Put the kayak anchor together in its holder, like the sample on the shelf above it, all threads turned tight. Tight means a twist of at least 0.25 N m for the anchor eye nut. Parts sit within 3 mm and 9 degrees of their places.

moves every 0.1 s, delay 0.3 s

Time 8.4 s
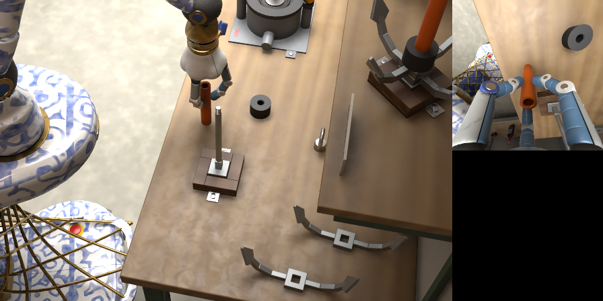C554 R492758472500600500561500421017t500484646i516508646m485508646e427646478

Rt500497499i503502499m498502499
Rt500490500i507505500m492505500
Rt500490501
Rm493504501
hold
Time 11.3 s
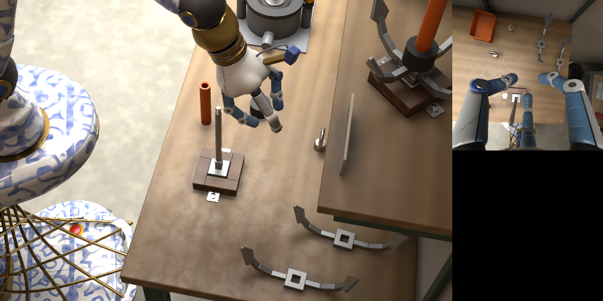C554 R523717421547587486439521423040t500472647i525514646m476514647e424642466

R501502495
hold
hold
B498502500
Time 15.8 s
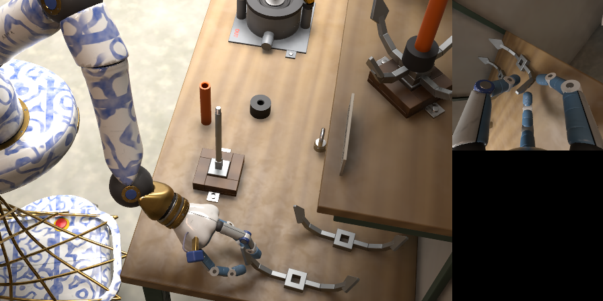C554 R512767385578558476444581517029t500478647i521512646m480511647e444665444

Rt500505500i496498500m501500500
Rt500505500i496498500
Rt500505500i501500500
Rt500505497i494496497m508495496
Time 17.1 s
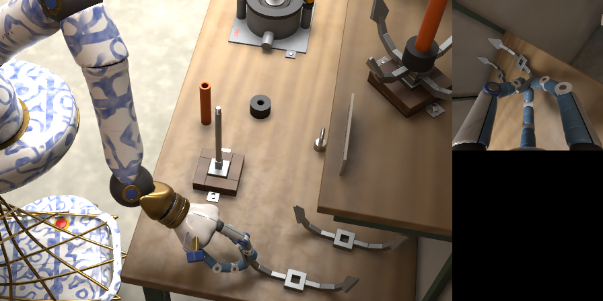C554 R512767385577559476444581517009t500488646i512508645m491507645e444665444

Ri492491495m504491497
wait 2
R499488499501500499500i493490494
R499476499
R498462499500494498500t501512494i492489494m504490496
R497453499500488499500t501514493i491488493m506489495
R497448498500483499500t501515492i489486491m508488493
R497447498499479499500t501516491e474483490
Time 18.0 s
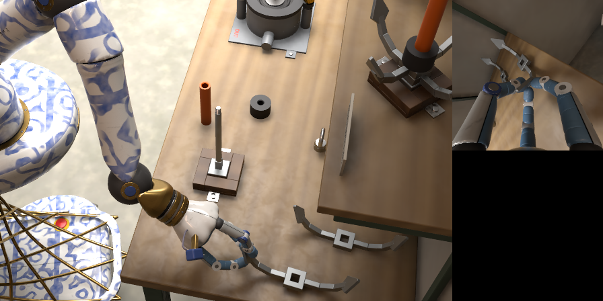C554 R511761385578559477444581517009t500488646i511508645m491507645e438658443

R496450498499477499500t501515492i489486491e483491490
R495455498500477499500t501514492i489486491
R494459499501477500500
R494463500500476500500
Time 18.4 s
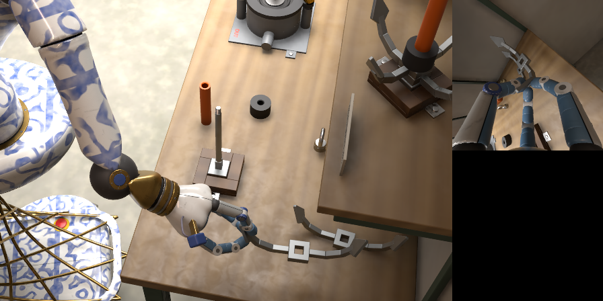C554 R511741384581558494442582504009t500488646i511508645m491506645e428651440

R494467501500476499500
R494470502501477499500
R492472505501477499500t501515492i489485491m507488494
R491475508501476498500
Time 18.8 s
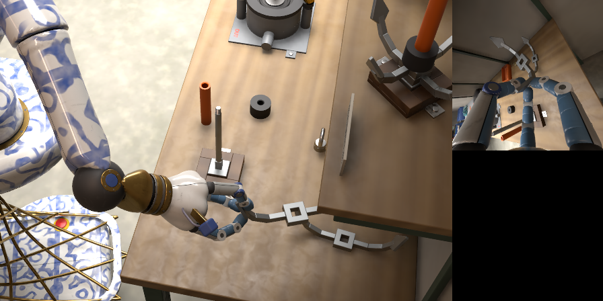C554 R509724385578559521444581484009t500488646i511507645m491506645e425651435

R490479511501476498500
R491483514501477499500t501515492i490485491m506488495
R491486518501477499500
R490488522501477499500
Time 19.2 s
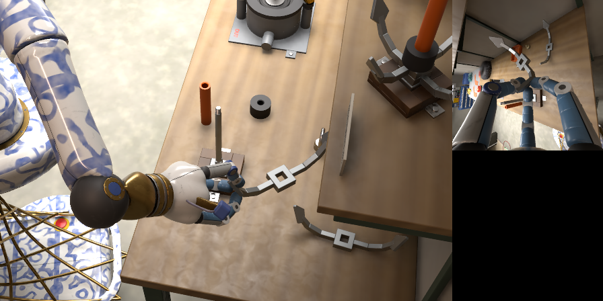C554 R506712387567559546452581467008t500488646i511507645m491506645e426655427

R490490526502477499500
R491492530502476499500e504506494
R492494531502477499500t501515492m504488495e500503495
R493494530502480499500e498501496
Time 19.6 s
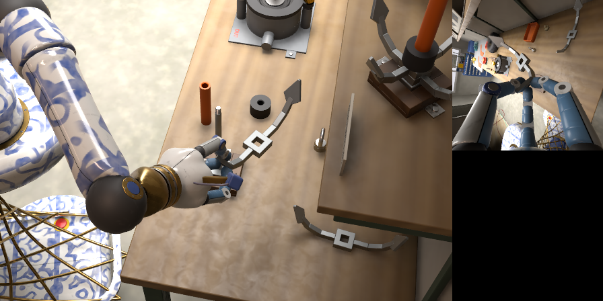C554 R500705396545559567467581451008t500487646i511507645m491506645e429660422

R495496524502484499500e498502496
R497499516501488499500e499503495
R499500508e500503496
R499499503502498500500e500502498
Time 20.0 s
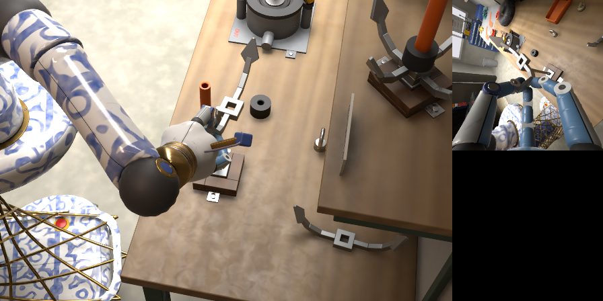C554 R497703408525558577482581445008t500487646i511507645m491506645e429660421

Rt501515491m503488495
Rt501515491
R500500500t501516491
Rt501516491
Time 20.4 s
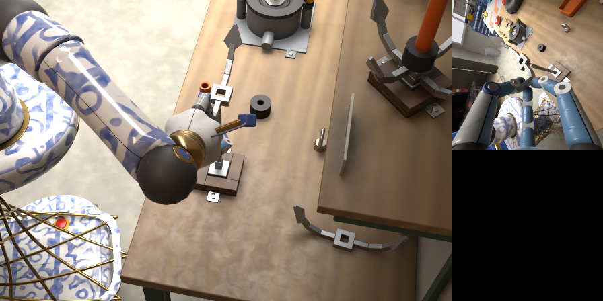C554 R496703413516558580489582443008t500487646i511507645m491506645e429660420

R500499500t501516492
Rt501516492
R499504501501499499500t501516492
R498512503501498497500t501516491
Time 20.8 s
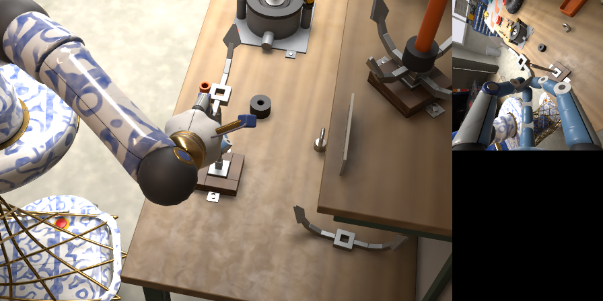C554 R496703413516557580489582444008t500487646i511507645m490505645e429661420

R498517503501498497500t501516491
R499517502501499498500t501516491
R500516500t501516491m503489496
R500516500t501516491
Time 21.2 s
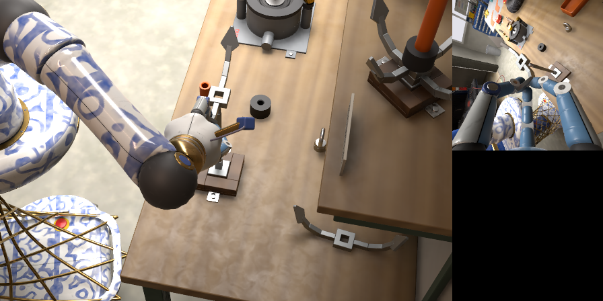C554 R496708414516557581492582444008t500487646i511507645m490505645e429660421

R499519500t501516491
R499523500t501516491
R500531500t501516491
R500539499t501516491
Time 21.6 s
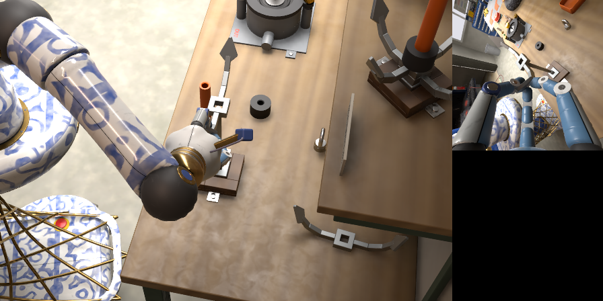C554 R495714414516557581493582444008t500487646i511507645m490505645e429661420

R500544499t502516491
R500544500t502516491
R500538500t502516491
R499528500t502516491
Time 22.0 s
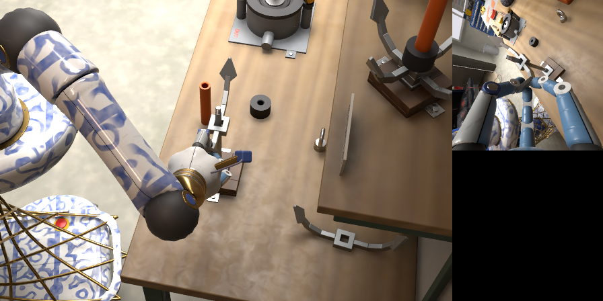C554 R495729414516557581493582444008t500487646i511507645m490505645e432664419

R499517500t502516491
Rt502516491
R500500500t502516491
R500498500501500499500t502516491
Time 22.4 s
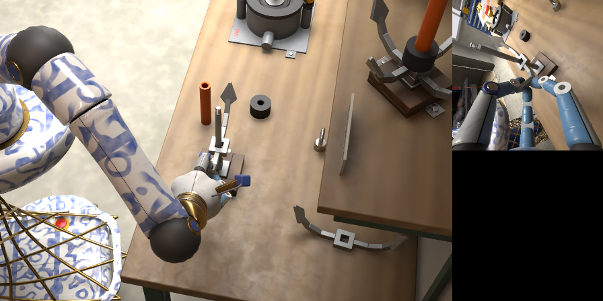C554 R495745414516557581493582444008t500487646i511507645m490505645e435670416

Rt502516491
Rt502516491
Rt502516491
R499503499500500500500t502516491
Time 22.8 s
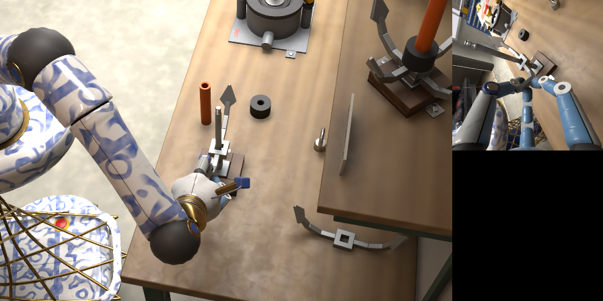C554 R495746414516557581493582444008t500487646i511507645m490505645e436671416

R498511498499501500500t502516491
R498515498t502516491
R499515499500500499500t502516491m502489496
R500514500t502516491
R500514500t502516491
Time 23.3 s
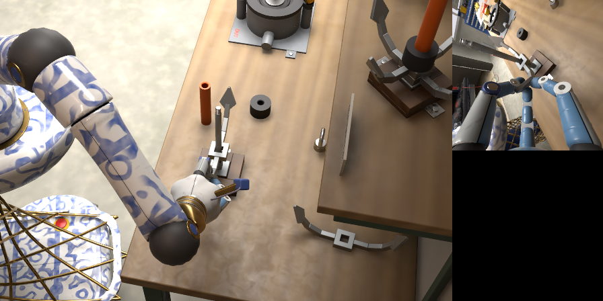C554 R495748414517558580493581442008t500487646i511507645m490505645e436671415

R500513499t502516491
R499513499t502516491
R499510499t502516491
Rt502516491
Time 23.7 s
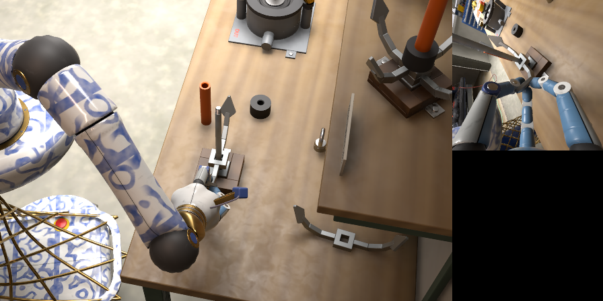C554 R495755414517558580493581442008t500487646i511506645m490505645e438675414

Rt502516491
Rt502516491
Rt502516491
R500499500500500500500t501508496i495493496m502495498
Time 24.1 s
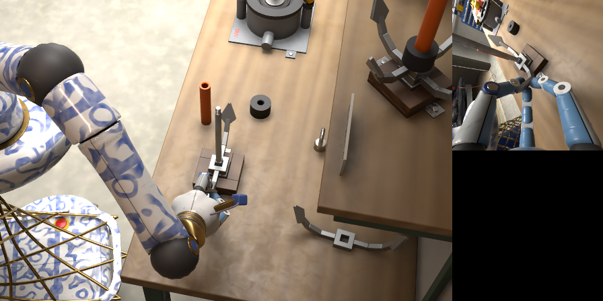C554 R495759413517558580493581442008t500487646i511506645m490505645e438676413

R500499499t500499500i499500500m501500500
Ri501500500m499500500
Rt500499500i502501500m498501500
Rt500499499i503501500m497501500
Rt500498499i503501500m497501500
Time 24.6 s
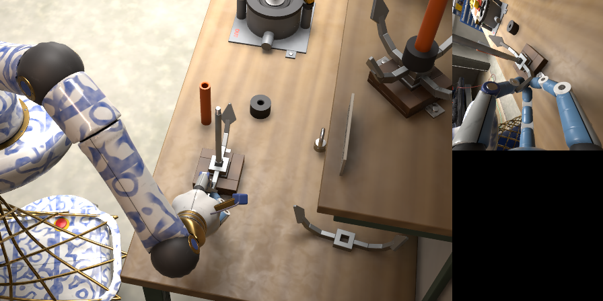C554 R495759413517559579493581442011t500485647i511507645m490506645e438676413

Rt500491500i510504501m490505501
Rt500490500i513506501m489506501
Ri513506501m491505501
Rt500497500i505503501m496503501
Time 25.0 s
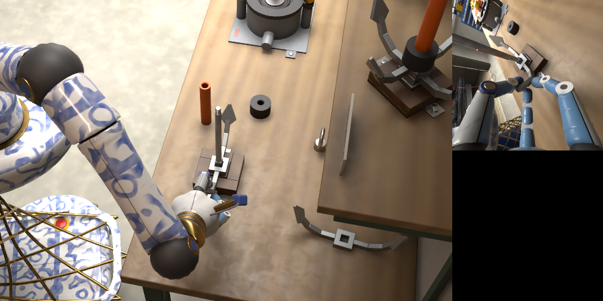C554 R495759413517558579493581442018t500482646i514509645m486508645e438676413

R499495498i499500501
R498485494
R498475489499501501500t500498500i499500500m498501500
R498467485499502502500
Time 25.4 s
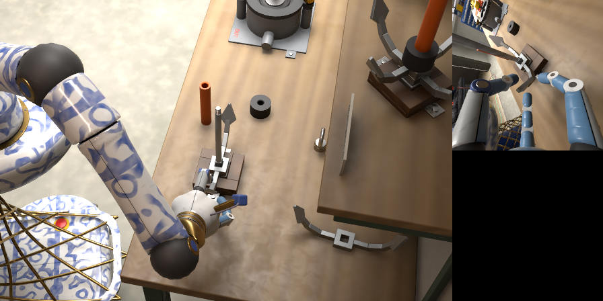C554 R495758413517558580493581442037t500474646i525514647m478513646e438676413

R504467486497506504500
R515476491493514506500
R523485497490520508500i501500500
R525490499490523508500
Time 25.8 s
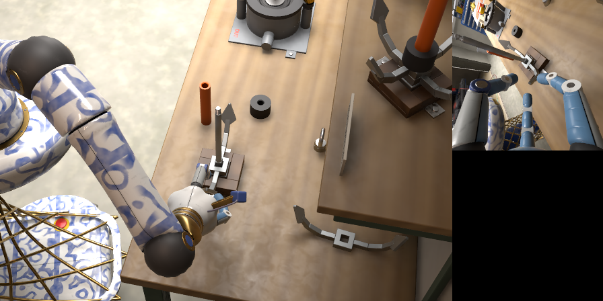C554 R494747408518560578490580441038t500473646i523514647m476513646e436673413

R524492500491524507500
R522493501491525506500
R521494502492525504500
R520495503493525502500
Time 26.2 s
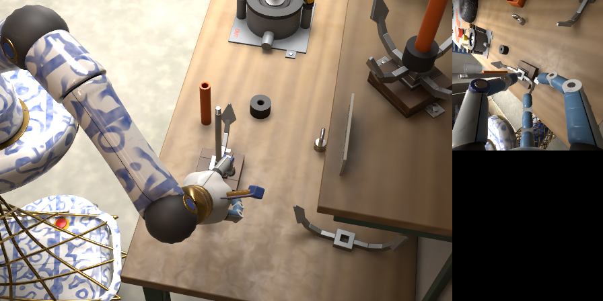C554 R504741406531572562463569438039t500472646i524514647m476514646e434665421

R519497504494526501500
R518499506495527500500
R517501506496527498500
R517503506497526496500
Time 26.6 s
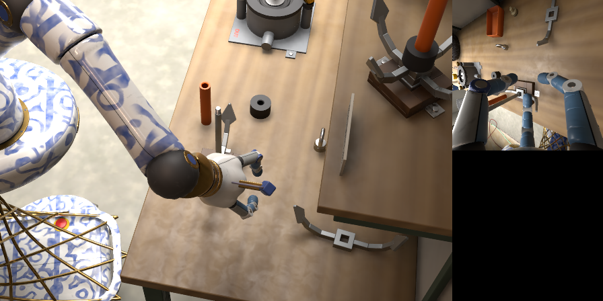C554 R515739406548580537436560452040t500472646i524514647m476514646e431655434

R516505506498526494500
R515508506499525492500
R514511505499524491500
R513512504500522490500e500499507
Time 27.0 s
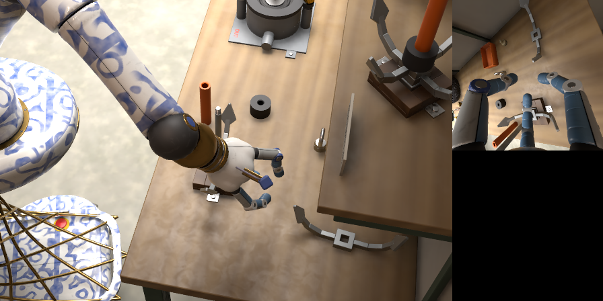C554 R522740408561578512425563478040t500472646i524514647m476514646e428651443

R511513503501520490500e506503509
R510516501501518490500e516508519
R510518499501517490500e525514530
R510517497500515491500
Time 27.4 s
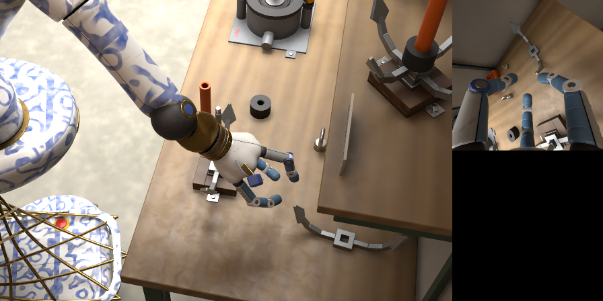C554 R528745409572569491431573502040t500472646i524514647m476514646e428650447

R509515497500511492500
R507512497500506494500
hold
R501501500499501499500
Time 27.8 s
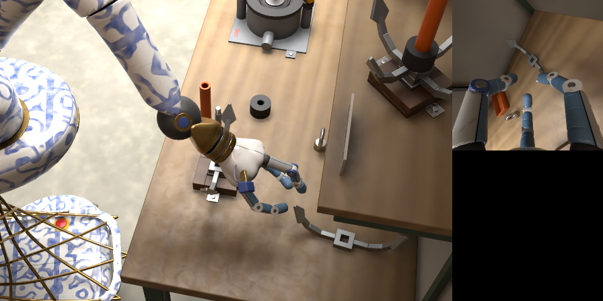C554 R532752408577560477443580518040t500472646i524514647m476514646e438657458

hold
hold
hold
hold
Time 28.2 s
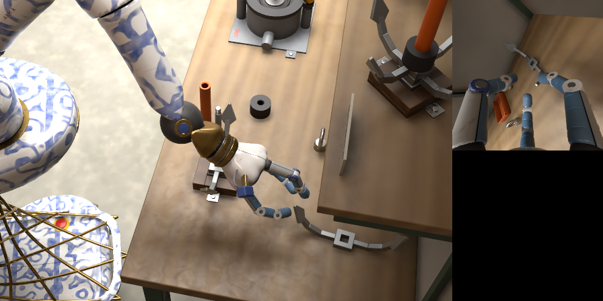C554 R533753407578558475445582519040t500472646i524514647m476514646e440659460

hold
R500501500
hold
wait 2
R499508501
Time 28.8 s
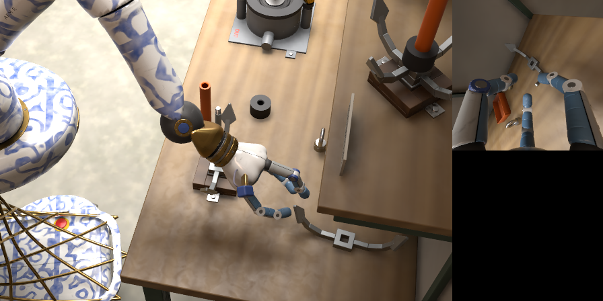C554 R533753407578558475445582518040t500472646i524514647m476514646e441659461

R499516501500501501500
R502518500
R504517499
R505517498
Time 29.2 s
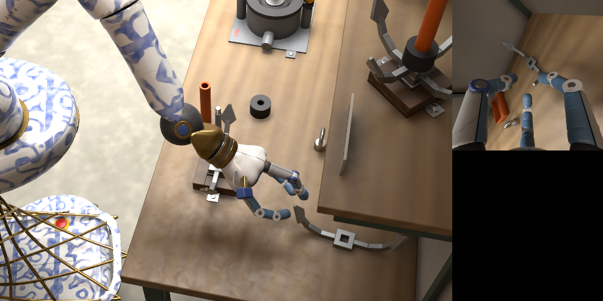C554 R532757408577558474445581519040t500472646i524514647m476514646e443661462

R506516498t500502501i497499500m502499501
R507514497t500504501i495497500m504498501
R506513498t500504500m504498500
R503508499t500506500i495497500m505497500
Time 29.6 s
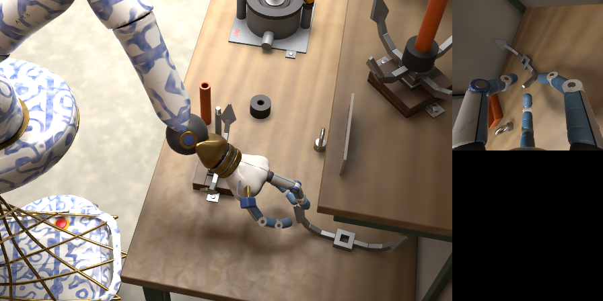C554 R535764407577559474445581519039t500472646i524514647m476514646e448667462

Rt500506500i495497500m505497500
Rt500505500i495497500m505497500
Rt500506500i495497500m505497500
Rt500506500i495497500m505497500
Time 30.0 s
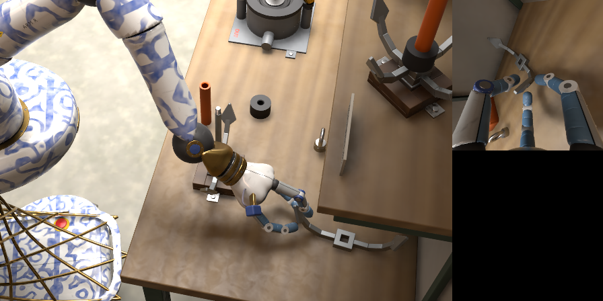C554 R536768406577559474445581519029t500478647i519511647m480511647e450670462

Rt500505500i495497500m505497500
Rt500506500i499499500m505497500
Rt500504498i496497497m505498497
Rt500509495i489493493m511493493
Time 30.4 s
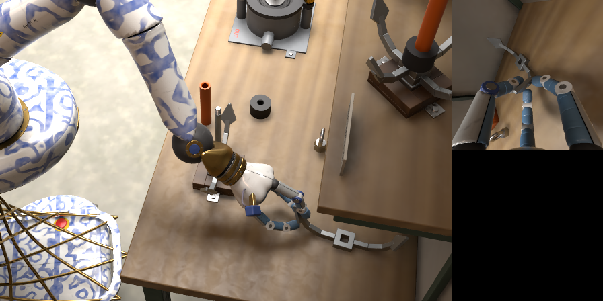C554 R536768406577559474445581519015t500485647i514508647m486508647e450670462

Rt500514491i482489488m516489488
Rt500515492i483489489m516489489
hold
Rm514490491
